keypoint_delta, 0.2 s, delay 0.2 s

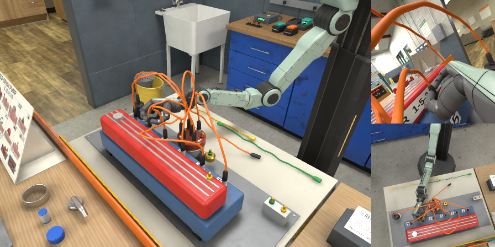R -158 653 897, -47 37 -80, -88 -17 44, 2, tips 27 41 129, 24 70 130, 8 54 75, -14 52 67. Base. Camera 1618, 0 59 81, 100 1 0

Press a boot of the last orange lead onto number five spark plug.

R483515503532503490537504480t501531480i507471479m500500500r500500500 B500500500
